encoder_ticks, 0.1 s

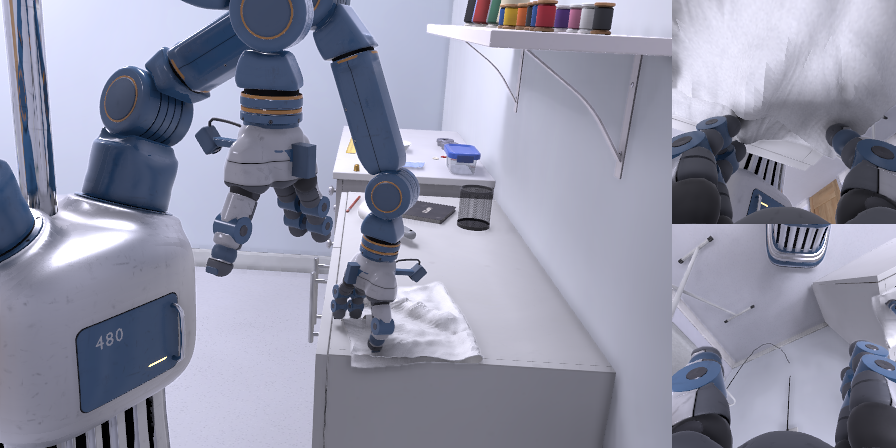R joints -16 32 1 92 -22 63 -61, 490 -80 1121, 0 0 -100, 0 100 0, 115, tips 0 -72 116, 15 70 117, -15 70 117. L joints -2 48 -23 109 -1 30 134, 412 259 876, -14 -7 -99, 83 -55 -8, 79, tips 0 51 116, 15 -50 117, -15 -50 118. Torso joints 246. Camera 891 -589 1336, -51 81 -29, 84 55 5
1861,2416,2063,3099,1795,2770,1355,115,0,-72,116,15,70,117,-15,70,117,2031,2591,1783,3283,2038,2389,3572,79,0,51,116,15,-50,117,-15,-50,118,246

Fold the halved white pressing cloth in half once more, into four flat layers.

1862,2417,2063,3097,1796,2770,1354,115,0,-72,116,15,70,117,-15,70,117,2042,2592,1791,3287,2045,2374,3566,81,0,52,116,15,-50,117,-15,-51,118,246
